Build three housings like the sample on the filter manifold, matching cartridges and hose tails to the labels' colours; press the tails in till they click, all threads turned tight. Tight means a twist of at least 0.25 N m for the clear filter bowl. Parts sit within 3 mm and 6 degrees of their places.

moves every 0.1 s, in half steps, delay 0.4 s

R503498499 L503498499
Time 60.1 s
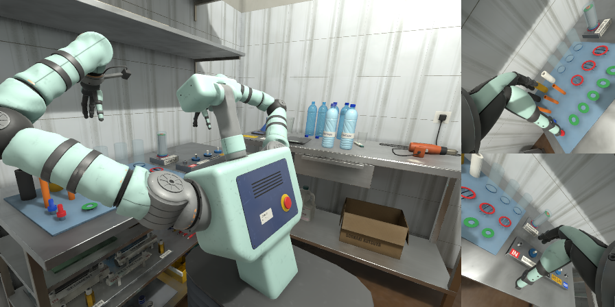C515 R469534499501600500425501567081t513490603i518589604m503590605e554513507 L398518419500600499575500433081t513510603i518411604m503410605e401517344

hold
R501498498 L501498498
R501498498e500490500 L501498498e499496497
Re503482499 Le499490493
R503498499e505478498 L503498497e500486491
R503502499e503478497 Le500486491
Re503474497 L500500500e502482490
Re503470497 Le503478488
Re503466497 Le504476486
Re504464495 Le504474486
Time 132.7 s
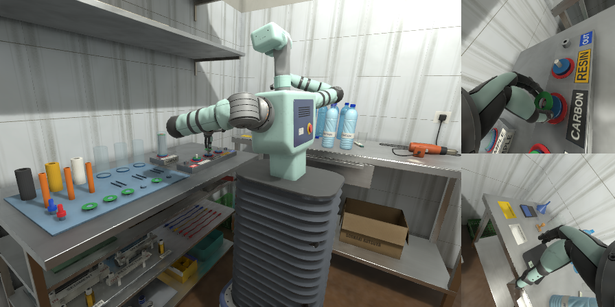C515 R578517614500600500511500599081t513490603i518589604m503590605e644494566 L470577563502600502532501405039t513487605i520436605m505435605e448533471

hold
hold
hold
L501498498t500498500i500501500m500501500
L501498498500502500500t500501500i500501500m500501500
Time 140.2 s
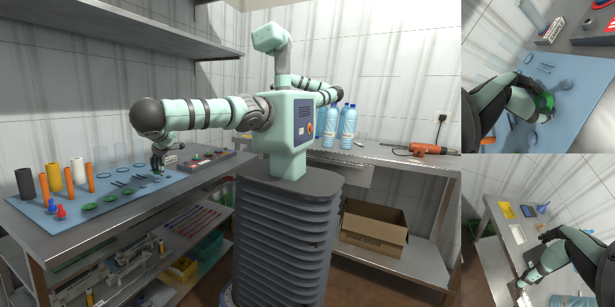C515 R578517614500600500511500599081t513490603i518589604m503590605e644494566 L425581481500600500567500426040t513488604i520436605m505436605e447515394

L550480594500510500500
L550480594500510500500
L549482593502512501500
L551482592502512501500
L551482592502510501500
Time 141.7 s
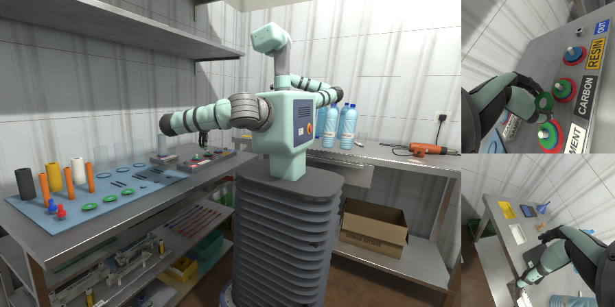C515 R579517615500600500511500599081t513490603i518589604m503590605e644494566 L467571558500600499542499409040t513488604i520436605m505436605e447528471

L539508561504508500500
L522516538
L510514517502502501500
hold
hold
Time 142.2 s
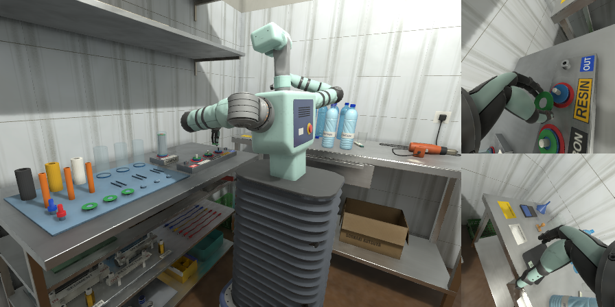C515 R579518615500600500511500599081t513490603i518589604m503590605e644494566 L482572582500600499533499405040t513488604i520436605m505436605e463528491

hold
L499498497
hold
hold
hold
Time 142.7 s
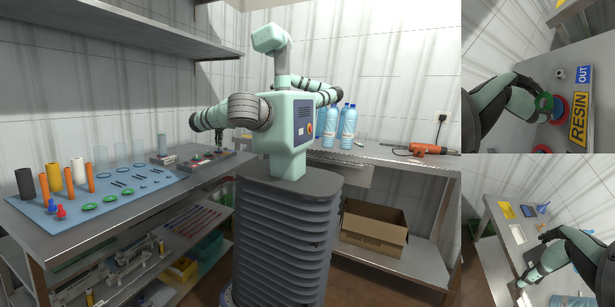C515 R578517614500600500511500599081t513490603i518589604m503590605e644494566 L484574586500600500531500405040t513488604i520436605m505436605e466529493

hold
hold
hold
L500496496e499492502
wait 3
L499506497502500496500
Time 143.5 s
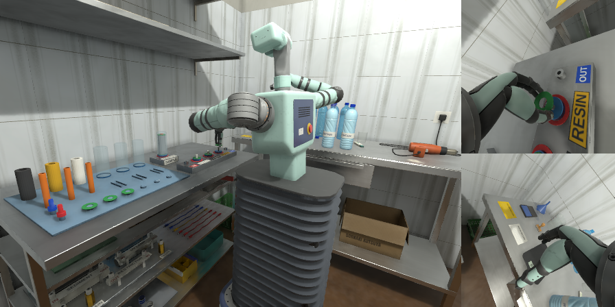C515 R578517614500600500511500599081t513490603i518589604m503590605e644494566 L484574586500600500531500405040t513488604i520436605m505436605e466528493

L497516497503500493500
L500522496
L500524496501500498500
L502522496
L502518496
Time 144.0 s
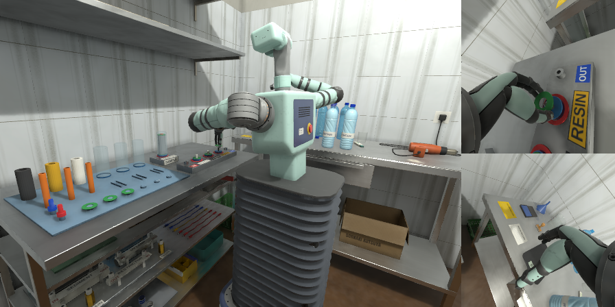C515 R579518615500600500511500599081t513490603i518589604m503590605e644494566 L483576586503600501531500405040t513488604i520436605m505436605e465529492

L501508498
hold
hold
Lt500497500m500501500
L500496496500502500500t500499500i500501500
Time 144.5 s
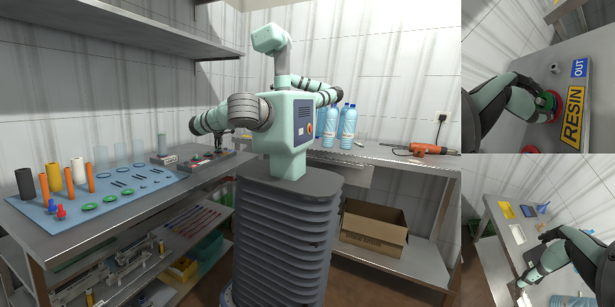C515 R579517615500600500511500599081t513490603i518589604m503590605e644494566 L484582586503600501531500405040t513488604i520436605m505436605e466533492

Lt500501500i500499500m500499500
Lt500501500i500498500m500499500
Lt500502500i500497500m500498500
L501494498t500503500i500497500m500497500
L501478498t500504500i500494500m500495500
L500460496t500503500
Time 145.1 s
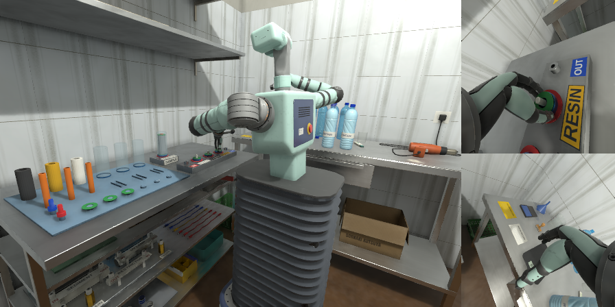C515 R578517614500600500511500599081t513490603i518589604m503590605e644494566 L483582586503600501530500405042t513489604i520435605m505434605e466533492

L494456489502498501500t500501500
L487460479500496500500
L468468458500492500500
L452474435500488500500
L441482420500486500500
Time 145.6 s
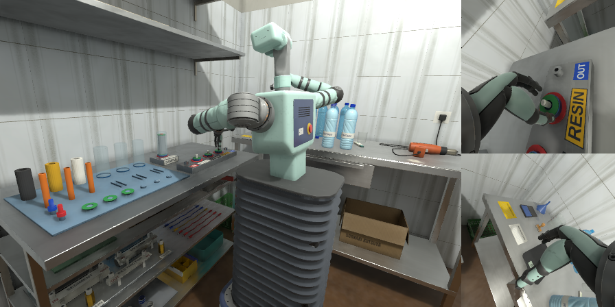C515 R579518615500600500511500599081t513490603i518589604m503590605e644494566 L483576585503600501531500405051t513493604i520429605m505429605e464530491

L436486413498484499500e440492428
L434488412498484499500e446490424
L434490412498484499500e453492423
L434488412498482499500
L434490412498482499500
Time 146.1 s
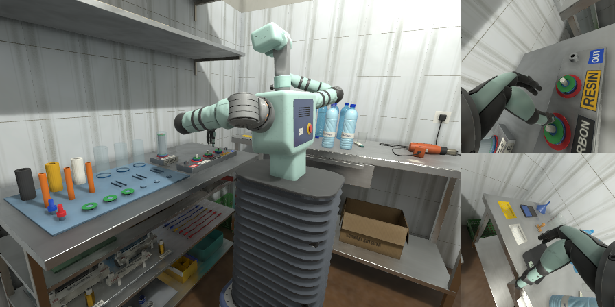C515 R578517614500600500510500599081t513490603i518589604m503590605e644494566 L470570568503600502542501409051t513493604i520429605m505429605e450528476

L432490411497484501500
L432488411497484501500
L435488410498482499500
L435488410498482499500
L434490412497484501500
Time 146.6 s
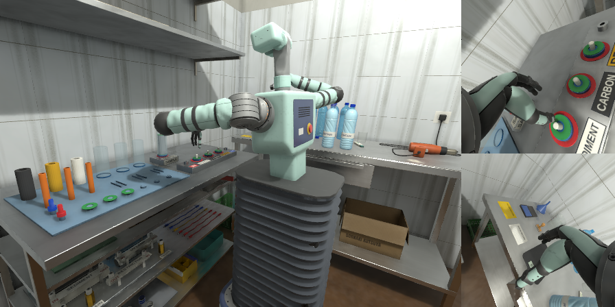C515 R578517614500600500511500599081t513490603i518589604m503590605e644494566 L452568545502600502555500417051t513493604i520429605m505429605e439526453

L433490414499484502500
L433488414500484500500
L434488412498484499500
L434488412497482501500
L436488413499482502500
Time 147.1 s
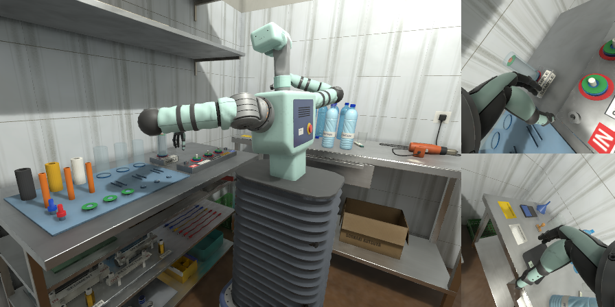C515 R578517614500600500511500599081t513490603i518589604m503590605e644494566 L433565521502600502568500426051t513493604i520429605m505429605e436521429

L436488413500484500500
L436490413498484499500
L435488415497484501500
L435488415499484502500
L435488415499482502500
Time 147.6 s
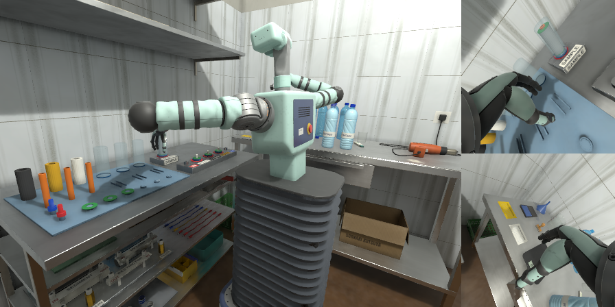C515 R578517614500600500511500599081t513490603i518589604m503590605e644494566 L415563497502600502578500438051t513493604i520429605m505429605e440514407

L435488415499482502500
L436488413500484500500
L436488413500484500500
L435488415497484501500
L435488415497484501500
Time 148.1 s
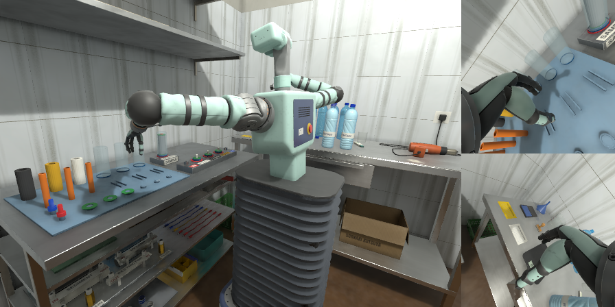C515 R578517614500600500511500599081t513490603i518589604m503590605e644494566 L397560474501600501587500451051t513493604i520429605m505429605e447507394

L435488415499482502500
L436488413499482502500
L438488414499484502500
L437488415499484502500e498498505
L435488415497482501500
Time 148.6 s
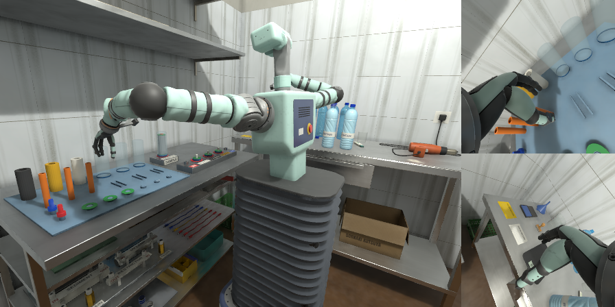C515 R578517614500600500511500599081t513490603i518589604m503590605e644494566 L379558450501600501594499466051t513493604i520429605m505429605e451503389

L437488415497482501500
L442494422499484502500
L449498432499488502500
L464508452497490501500
L481514474
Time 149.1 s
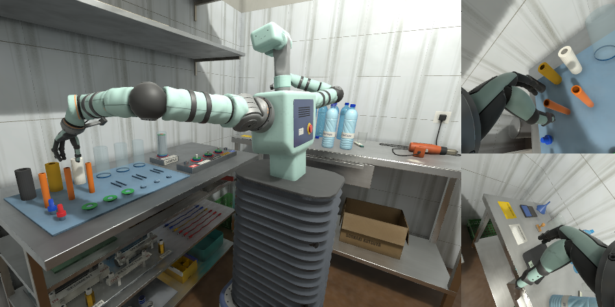C515 R578517614500600500511500599081t513490603i518589604m503590605e644494566 L361555426501600500598499481051t513493604i520429605m505429605e450505390

L493508490499498502500
hold
hold
hold
hold
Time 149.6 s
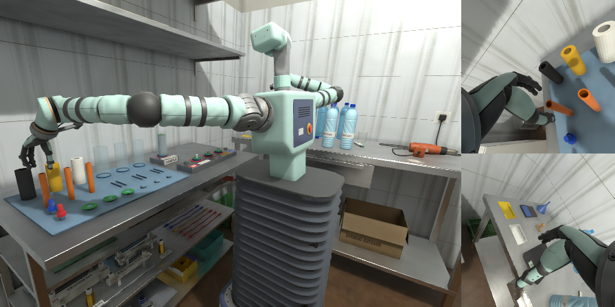C515 R578517614500600500511500599081t513490603i518589604m503590605e644494566 L352558415501600500599499488051t513493604i520429605m505429605e446509395

L502498501
L503498503
hold
hold
hold
L503506499t500494500i500505500m500505500
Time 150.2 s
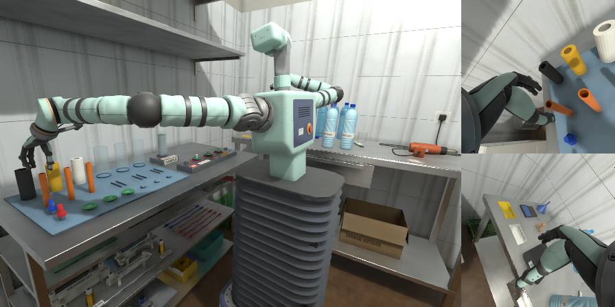C515 R578517614500600500511500599081t513490603i518589604m503590605e644494566 L352558415500600500599500488051t513493604i520429605m505429605e446509395

L501518498
L501530498i500505500m500505500
L502536501t500496500i500505500m500505500
L502532501i500502500m500502500
L503522499t500489498i499506499m500505498
L503510499t499500500i500501500m500501500
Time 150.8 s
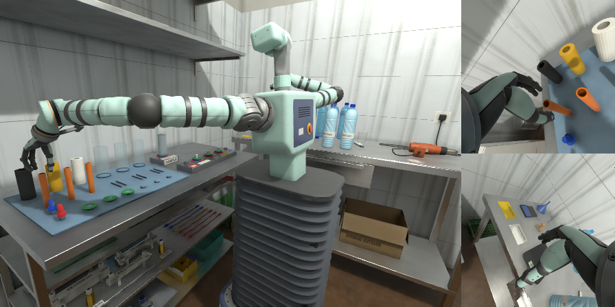C515 R578517614500600500511500599081t513490603i518589604m503590605e644494566 L352561415500600500599500488043t513488605i520433605m505433605e446511396

Lt500491498i500506499m500506499
Lt500503501i500499501m500499501
Li500499500
Lt500501501i500501501m500501501
Lt500496500i500505500m500505500
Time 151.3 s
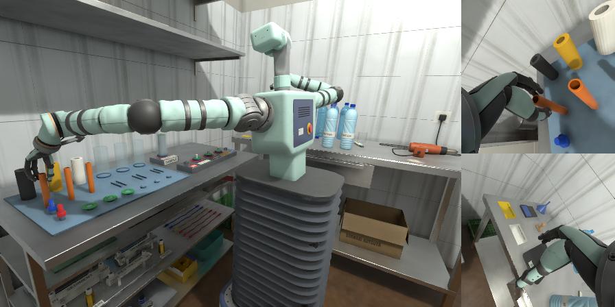C515 R578517614500600500511500599081t513490603i518589604m503590605e644494566 L352568415500600500599500488031t513482604i520438605m505438605e446514396

Lt500495500
Lt500495500i500506500m500505500
Lt500496500i500506500m500505500
Lt500496500i500506500m500505500
Lt500496500i500506500m500505500
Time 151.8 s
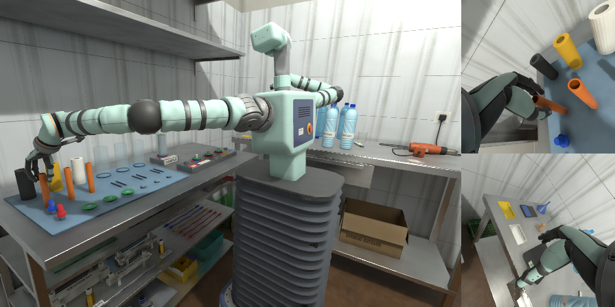C515 R578517614500600500511500599081t513490603i518589604m503590605e644494566 L352568415500600500599500488024t513479604i520442606m505442605e446514396

Lt500496500i500505500m500505500
Lt500497499i500502499m500502499
Lt501489496i499505497m500504497
Lt501481493i498508497m500507496
Lt502480493i498509497m499509496
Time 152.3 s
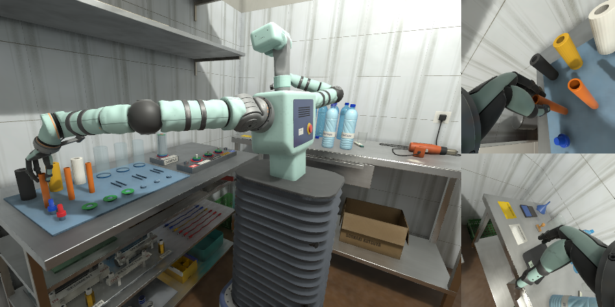C515 R578517614500600500511500599081t513490603i518589604m503590605e644494566 L352568415500600500599500488014t513475605i520450606m505448606e446514396

hold
Lt500488496i499506498m499507497
Lm500507497
hold
hold
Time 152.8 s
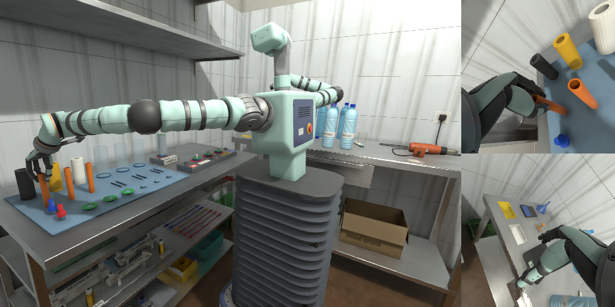C515 R578517614500600500511500599081t513490603i518589604m503590605e644494566 L352568415500600500599500488010t514473604i520451605m505449605e446514396

L503478499
L502460501
L505446504
L509434508
L519418517500504500500
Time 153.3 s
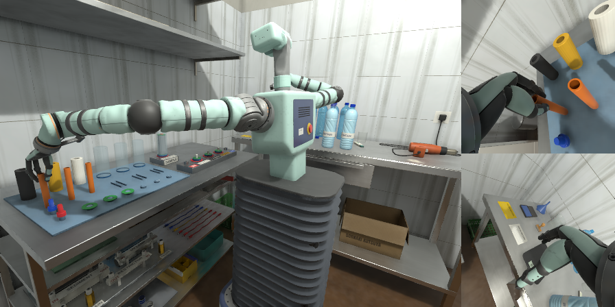C515 R578517614500600500511500599081t513490603i518589604m503590605e644494566 L352567415500600500599500488011t513473604i520451605m505449605e446513396

L525404526500506500500
L529406533500506500500t500487496
L534418537500506500500t501485495i499507498m500508497
L544440550500508500500t501483494i499508497m500509496
L554464561500512500500t501482493m500510496
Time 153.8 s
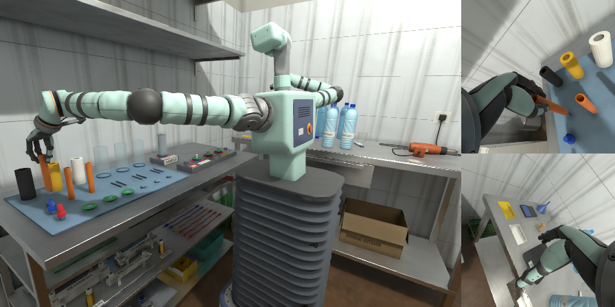C515 R578517614500600500511500599081t513490603i518589604m503590605e644494566 L355548419500600500599500486011t513473604i520451605m505449605e448505393

L563482571501514498500t501481493i498509496
L568494578501514498500
L570500583503514499500
L572502584503516499500
L572506584501516498500e498494505
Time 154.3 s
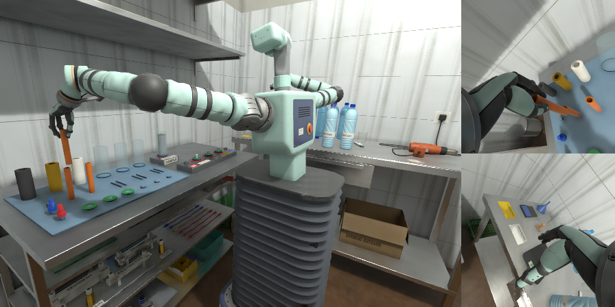C515 R578517614500600500511500599081t513490603i518589604m503590605e644494566 L367534434500600499597500477010t513473604i520452605m505448605e452497389

L572508584501516498500
L571510582501516498500
L571510582501516498500
L571510582503516499500
L571510582503516499500
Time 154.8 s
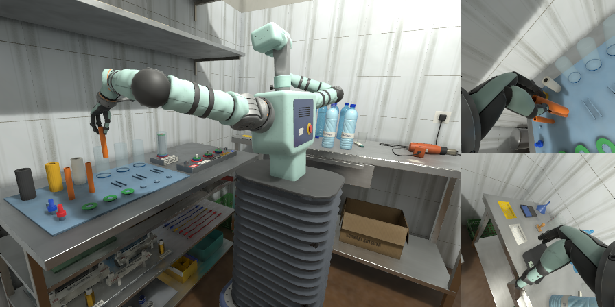C515 R578517614500600500511500599081t513490603i518589604m503590605e644494566 L386536457499600499593500464010t512473604i520452605m506448605e453496389

L571508582501516498500t503481493i499508497m499511495
L570508583501514498500
L570510583500514500500
L569510581500516500500
L570508579501516498500
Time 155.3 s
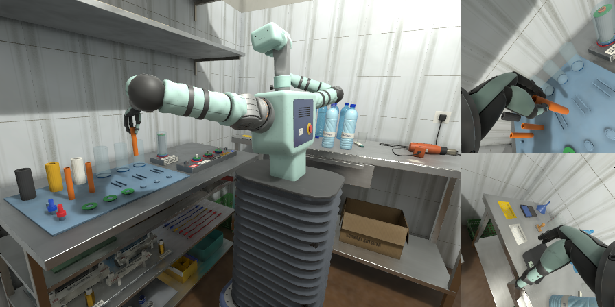C515 R578517614500600500511500599081t513490603i518589604m503590605e644494566 L405539480500600500587500450010t513473604i520452605m505449605e447500396

L570508579501514498500
L571508582502514501500
L571510582502516501500
L570510579501516498500
L570508579501516498500
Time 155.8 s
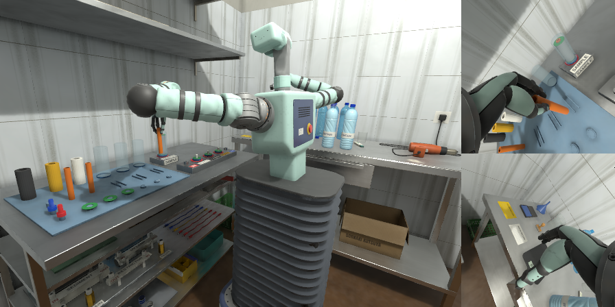C515 R578517614500600500511500599081t513490603i518589604m503590605e644494566 L424542503500600499579500439010t514473604i520452605m505449605e438505414

L570508579502514501500
L570510579502514501500
L565512575501514498500
L559514565501512498500
L540518544502510501500
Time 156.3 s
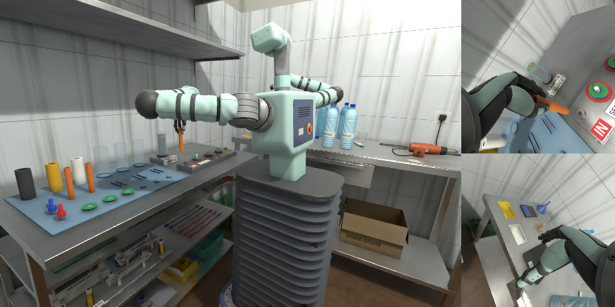C515 R578517614500600500511500599081t513490603i518589604m503590605e644494566 L443545526500600500570500428010t514473604i520452605m505449605e435508438

L523522523502506501500
L510514507t501484494i498506498m500509496
Lt500487496i499504499m500508497
hold
Li499506498
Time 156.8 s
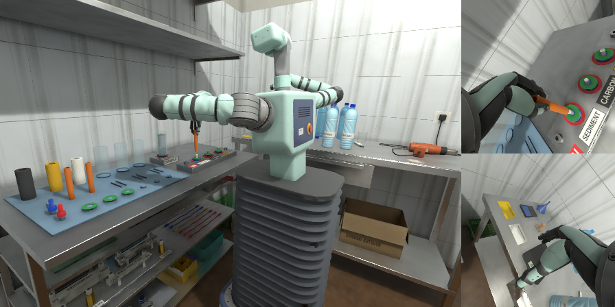C515 R579518615500600500511500599081t513490603i518589604m503590605e644494566 L457551541500600499562500422010t514473604i520452605m505449605e438512455

hold
hold
L498496495
hold
L500498496
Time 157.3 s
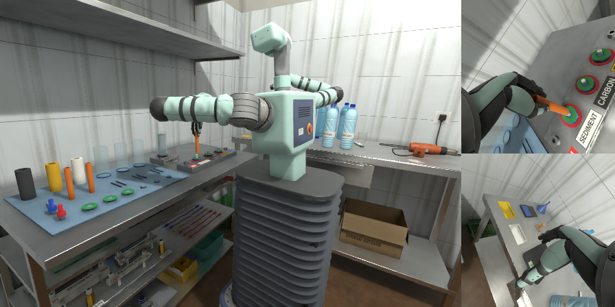C515 R579517614500600500511500599081t513490603i518589604m503590605e644494566 L457551542500600500562500422011t513473604i520452605m505449605e438513456

hold
hold
hold
L502502495500500504500
L502504495501500507500
L502502496500500504500
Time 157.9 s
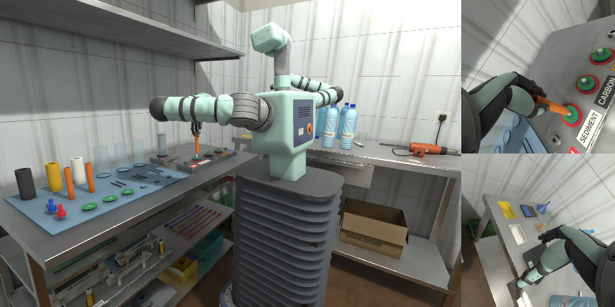C515 R578517614500600500511500599081t513490603i518589604m503590605e644494566 L457552541500600500562500422011t513473604i520452605m505449605e438513455

L502500496499500502500
hold
hold
L501502498
L501508498
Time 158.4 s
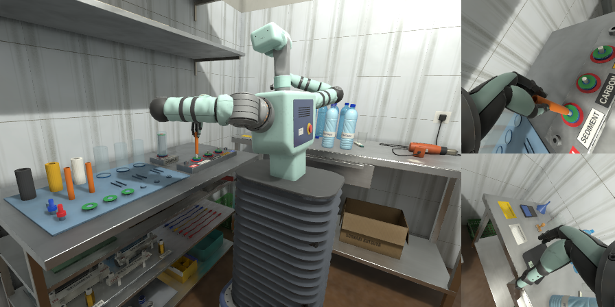C515 R578517614500600500511500599081t513490603i518589604m503590605e644494566 L457553541496600500562502422011t513473604i520452605m505449605e438513456

L499506497
hold
hold
hold
L502510496502500496500
L500520496504500495500
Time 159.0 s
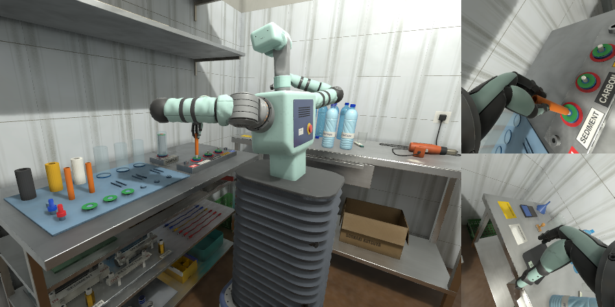C515 R578517614500600500511500599081t513490603i518589604m503590605e644494566 L457554541496600500562502422011t513473604i520452605m505449605e438514456

L500518496
L502512496
L501504498499500502500
L501500498498500504500
hold
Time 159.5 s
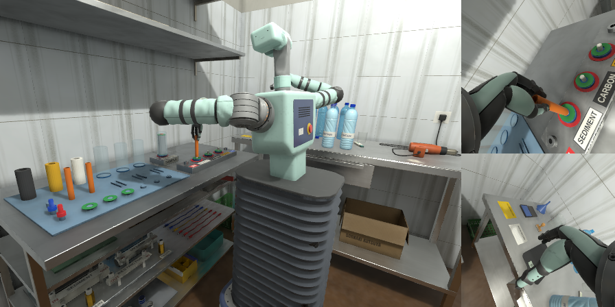C515 R578517614500600500511500599081t513490603i518589604m503590605e644494566 L457558541498600501562502422011t513473604i520452605m505449605e438517454

hold
hold
Lt501493498i499502499m500505498
L501496498500502500500t500499500i500501500m500501500
Lt500501500i500499500m500499500
L501498498500498500500t500501500i500498500m500498500
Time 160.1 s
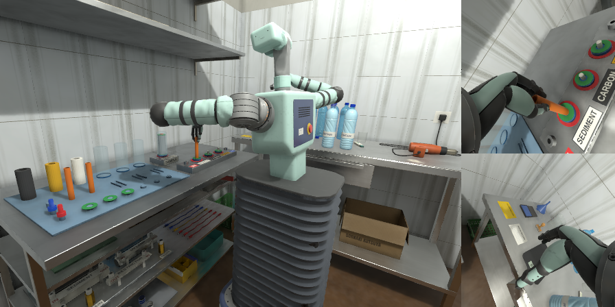C515 R579517614500600500511500599081t513490603i518589604m503590605e644494566 L457559541497600500562502422011t513473604i520452605m505449605e438517455

L500498496500498500500t500502500i500498500m500498500
L500494496500502500500t500502500i500497500m500497500
L502478496t500508500i500490500m500492500
L501460498i500489500m500491500
L498452495
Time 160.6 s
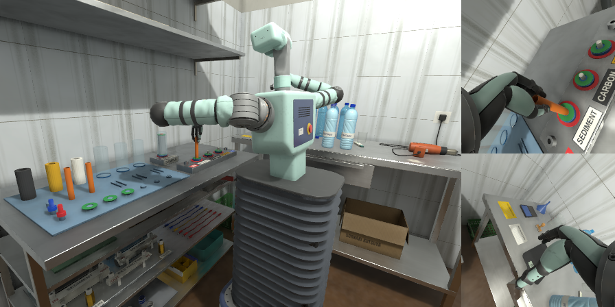C515 R578517615500600500511500599081t513490603i518589604m503590605e644494566 L457559541497600500562502422016t513476605i520449605m505447606e438517455

L494450489500498500500
L479462473500496500500
L463474455500494500500
L448488435501492498500
L435498424501490498500
